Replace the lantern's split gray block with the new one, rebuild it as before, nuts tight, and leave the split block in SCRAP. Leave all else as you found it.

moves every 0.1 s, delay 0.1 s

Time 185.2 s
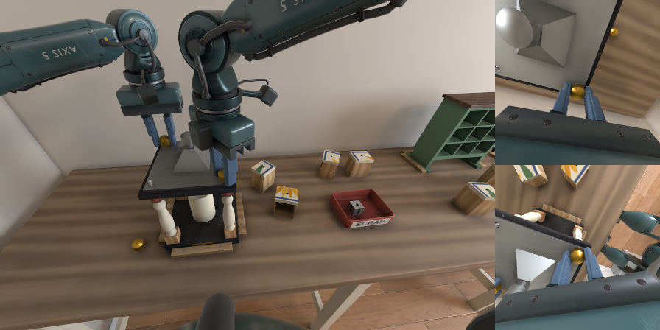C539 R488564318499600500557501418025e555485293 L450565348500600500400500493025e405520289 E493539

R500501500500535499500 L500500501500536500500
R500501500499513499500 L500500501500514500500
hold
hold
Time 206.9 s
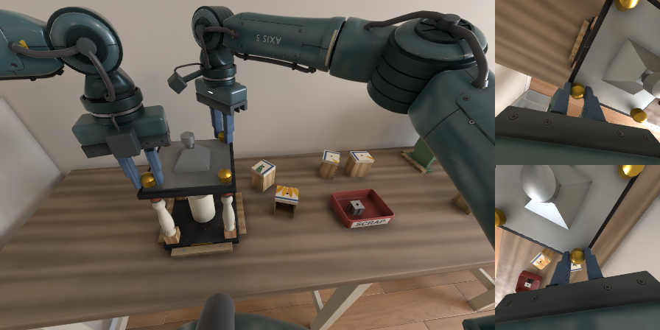C539 R485563352499600500435499576025e549515313 L455564314501600500598499522025e391509274 E493539

R501500500500561499500 L500500500500561500500
R501500500500561499500 L501500500500561500500
R501500500499561500500 L501500500500560500500
R501500500499561500500 L501500500500560500500e499508503
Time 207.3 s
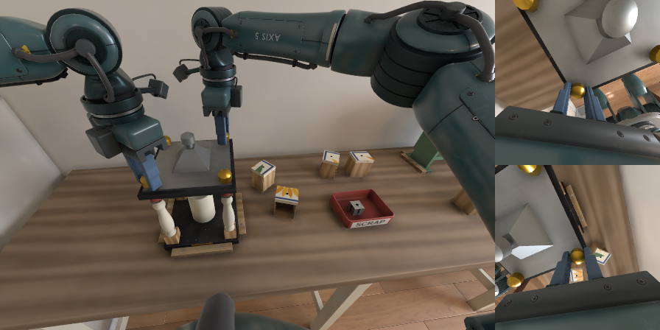C539 R485564352500600501508499600025e549512312 L455564314501600500584499446025e390514276 E493539

R501500500499560500500 L501500500500561500500
R501500500499560499500e496490495 L501500500500561500500
R501500500499561499500 L501500500500560500500
R501500500500561500500 L501500500500560500500
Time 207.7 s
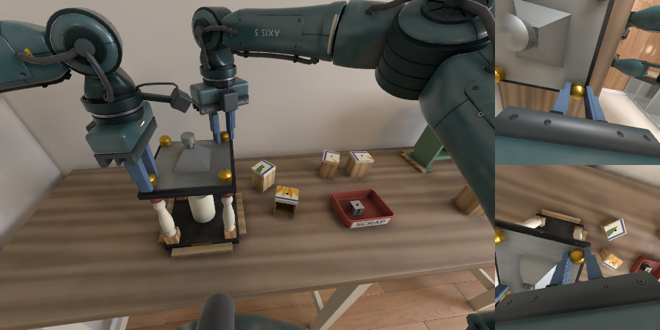C539 R485564352500600500589500547025e548509310 L455564314500600500499500400025e390518277 E493539

R501500500500561499500 L501500500500561500500e500506502
R501500500500561499500 L501500500500561500500
R501501500500560499500 L501499500500561500500
R501501500500560499500 L501500500500561500500
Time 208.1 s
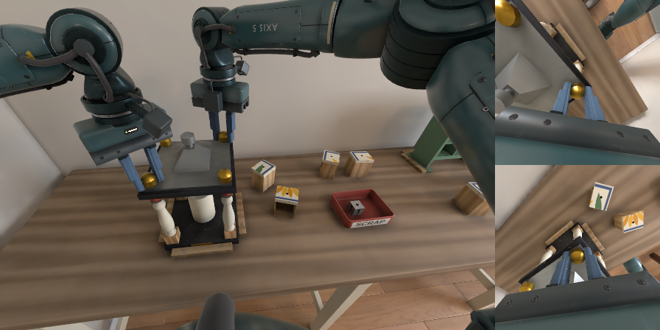C539 R485563352499600500591501459025e547505308 L455564314500600500422500438025e390522279 E493539

R501501500499560499500e493489493 L501499500500561500500e501507502
R501501500499561499500 L501499500500561500500
R501501500499561499500 L501500500500560500500
R501501500499556499500 L501500500500556500500
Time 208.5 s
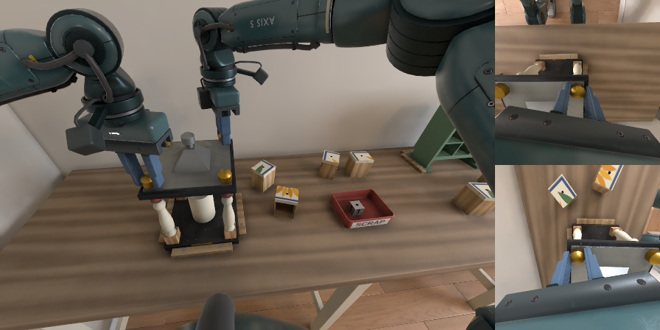C539 R485564352499600501525501403025e544501306 L455564314500600500403500523025e390526280 E493539

R501501500500536499500 L501499500500536500500
L501499500500513500500
R501501500500502500500
L501499500500500500500
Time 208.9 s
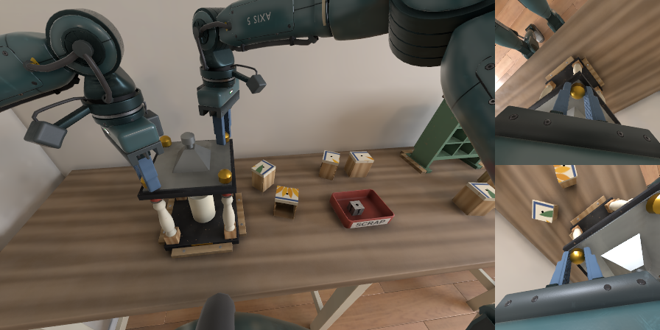C539 R485564352500600501472500404025e542499304 L455564314500600500428500569025e390528281 E493539

R501501500500496500510 L501500500500496500510
R501501500500475500506 L500500500500475500506e499493497
R500500499500452500500 L500500500500453500500
R499499500500441500500 L499499500500442500500
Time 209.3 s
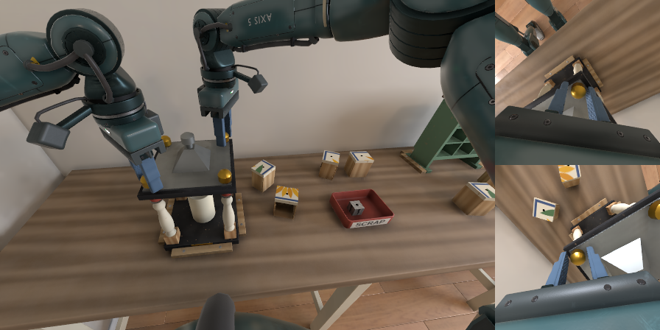C539 R485564352500600500486500401034e543500304 L455564314500600500419500558031e390527281 E493539

R499500500500439500500 L499500500500439500500
R500500500500439501500 L500500500500439500500e499490496
R500500500500440501500 L500500500500440500500
R500500500501440500500 L500500500500440500500
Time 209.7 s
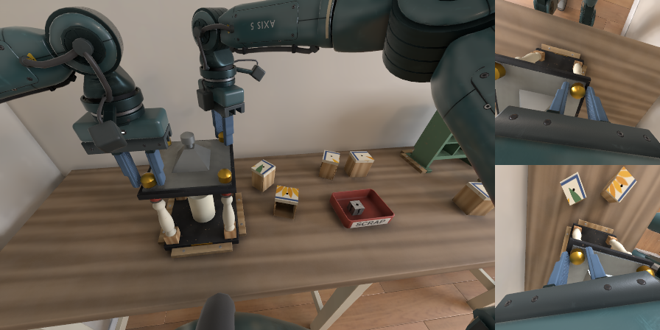C539 R485564352500600500568500426031e546504307 L455564314500600500403500475031e390523279 E493539

R500500500501440500500e503505504 L500500500500439499500
R500500500500440500500 L500500500500439500500
R500499500500440500500 L500500500500440500500e500490496
R500500500500439501500 L500500500500440500500
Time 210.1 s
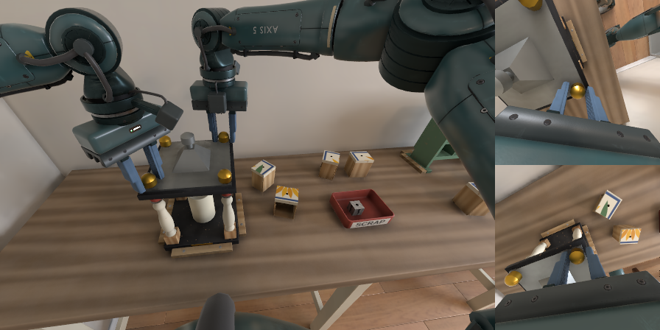C539 R485564352500600500600500506031e547507309 L455564314500600500460500409031e390520278 E493539

R500500500500439501500 L500500500500440500500
R500500500500439500500 L500500500500439500500e501489496
R500500501500440500500 L500500500500440500500
R500500500500440500500 L500500500500440500500
